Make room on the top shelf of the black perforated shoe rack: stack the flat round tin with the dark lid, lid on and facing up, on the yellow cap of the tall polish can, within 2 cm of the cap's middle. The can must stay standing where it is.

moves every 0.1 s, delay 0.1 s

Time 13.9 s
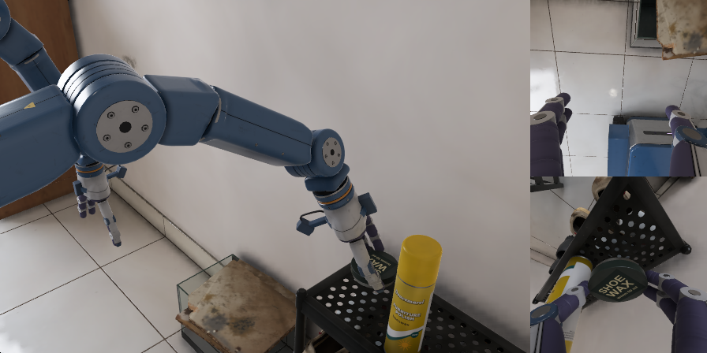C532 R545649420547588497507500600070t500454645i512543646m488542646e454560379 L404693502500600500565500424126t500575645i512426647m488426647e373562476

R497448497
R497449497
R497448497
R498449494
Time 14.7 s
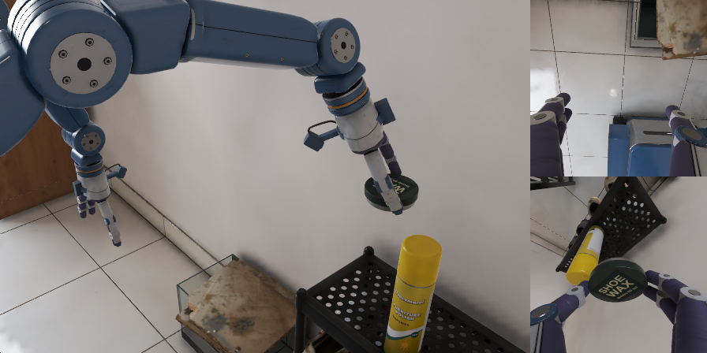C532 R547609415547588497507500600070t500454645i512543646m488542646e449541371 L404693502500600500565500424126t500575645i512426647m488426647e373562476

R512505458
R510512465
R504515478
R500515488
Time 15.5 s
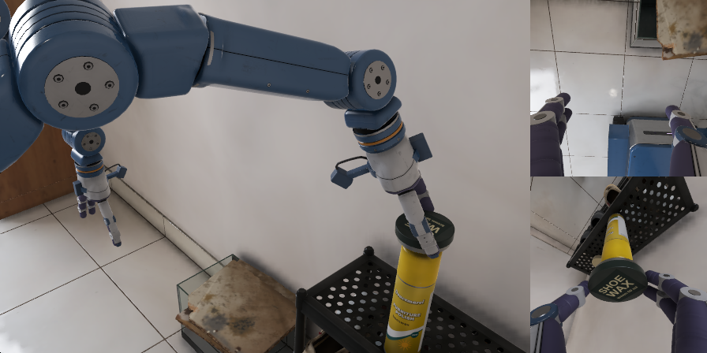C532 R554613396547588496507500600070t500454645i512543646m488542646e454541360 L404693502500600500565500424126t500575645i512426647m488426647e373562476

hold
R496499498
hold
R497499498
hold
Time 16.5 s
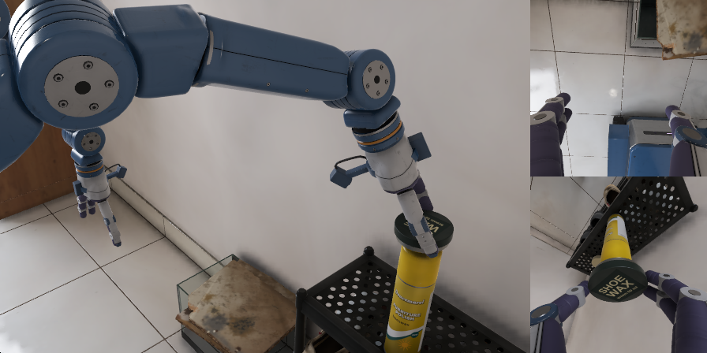C532 R554613397547588497507500600070t500454645i512543646m488542646e454541360 L404693502500600500565500424126t500575645i512426647m488426647e373562476

R499503496502501503500
R499504496502500503500
R498504496502500502500
R496504496
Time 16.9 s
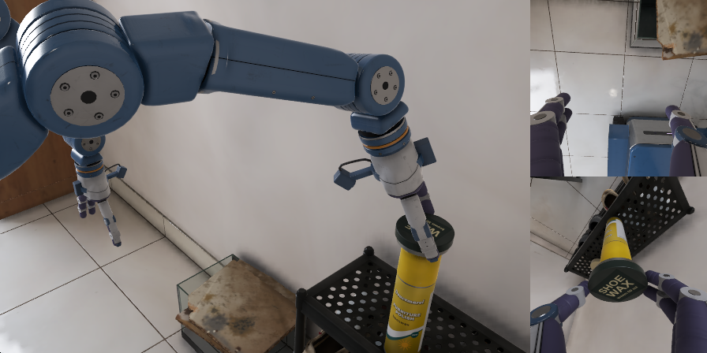C532 R554615396544590499507497600070t500454645i512543646m488542646e455543359 L404693502500600500565500424126t500575645i512426647m488426647e373562476

R496504497
R497503497
R497499497 L499499499
hold
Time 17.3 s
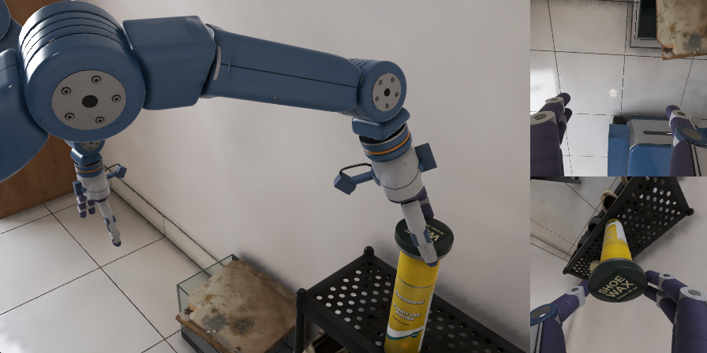C532 R554616396543590500507496600070t500454645i512543646m488542646e456543359 L404693502500600500565500424126t500575645i512426647m488426647e373562476

hold
hold
hold
hold
Rt500510500i500491500m500493500
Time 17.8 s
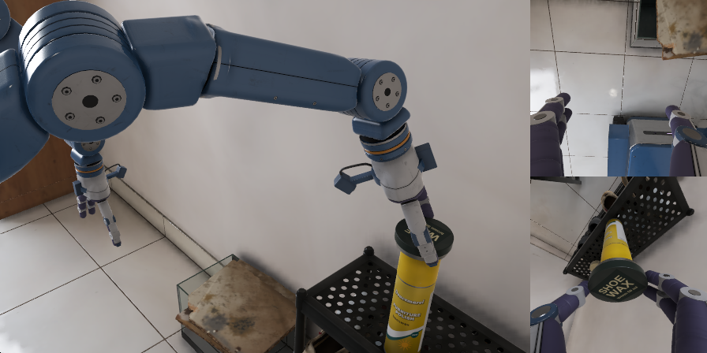C532 R554616396543590500507496600070t500454645i512543646m488542646e455543359 L404693502500600500565500424126t500575645i512426647m488426647e373562476

Rt500501500i500499500m500499500
Rt500498500i500502500m500502500
Rt500496500i500504500m500504500
Rt500492500i500510500m500510500
Rt500479500i500521500m500522500
Rt500478501i500527500m500528500
Rt500485501i500520500m500520500
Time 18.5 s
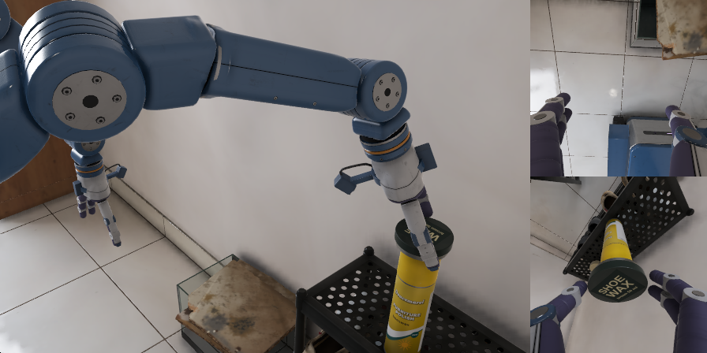C532 R554616396543590500507496600094t500443646i512554647m488554647e455543359 L404693502500600500565500424126t500575645i512426647m488426647e373562476

Rt500491499
Rt500496499m500502500
hold
hold
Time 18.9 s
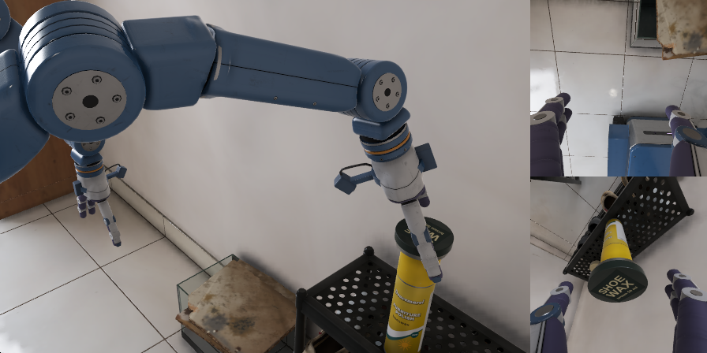C532 R554616396543590500507496600126t500426646i512574647m488574647e455543359 L404693502500600500565500424126t500575645i512426647m488426647e373562476

R497495497
R497486497
R496475497
R493465496
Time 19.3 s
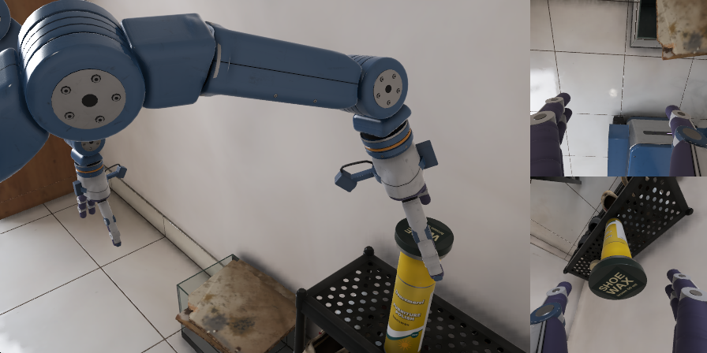C532 R554614396543590500507496600126t500425645i512574647m488574647e455543359 L404693502500600500565500424126t500575645i512426647m488426647e373562476

R485462494
R473465490
R464472487
R461481486
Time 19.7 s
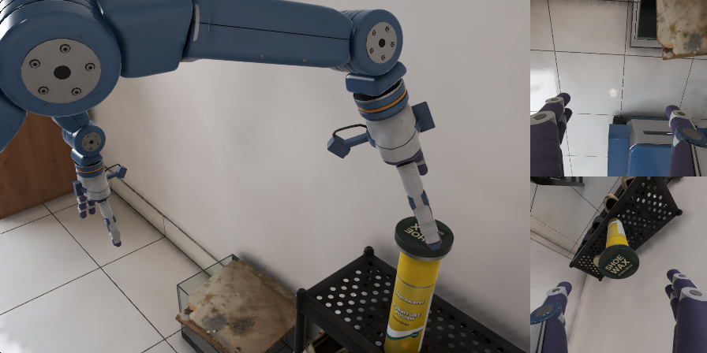C532 R549600395543590500507496600126t500425645i512574647m488574647e450534354 L404693502500600500565500424126t500575645i512426647m488426647e373562476

R464488487
R470492488
R479494491
R489497494500500500500
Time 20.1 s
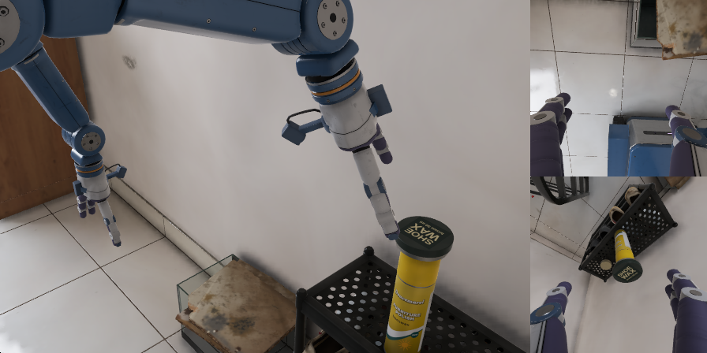C532 R535594390544590501507496600126t500425645i512574647m488574647e441522344 L404693502500600500565500424126t500575645i512426647m488426647e373562476

R495499497
hold
hold
hold
hold
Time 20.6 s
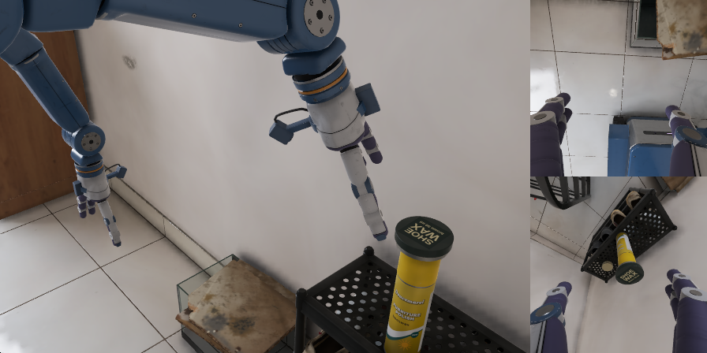C532 R533594389544590501507496600126t500425645i512574647m488574647e439520342 L404693502500600500565500424126t500575645i512426647m488426647e373562476

hold
R498499497
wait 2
R499500498
hold
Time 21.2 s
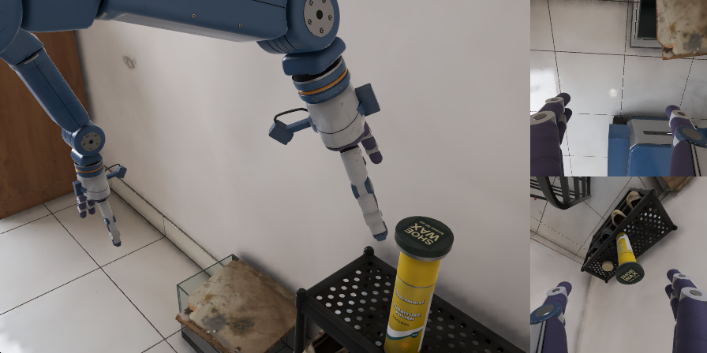C532 R533594389544590501507496600126t500425645i512574647m488574647e439520342 L404693502500600500565500424126t500575645i512426647m488426647e373562476

hold
hold
hold
hold
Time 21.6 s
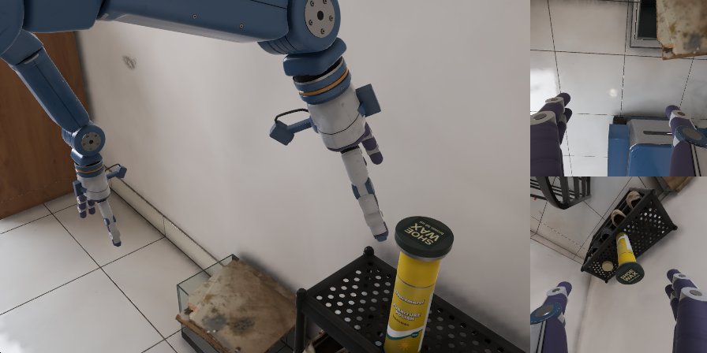C532 R533594389544590501507496600126t500425645i512574647m488574647e439520342 L404693502500600500565500424126t500575645i512426647m488426647e373562476

hold
hold
hold
hold
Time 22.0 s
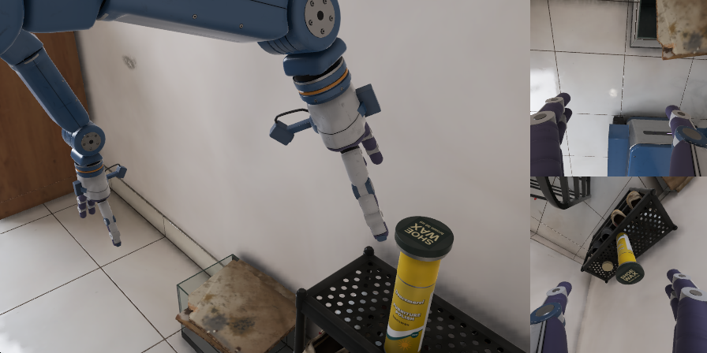C532 R533594389544590501507496600126t500425645i512574647m488574647e439520342 L404693502500600500565500424126t500575645i512426647m488426647e373562476

done
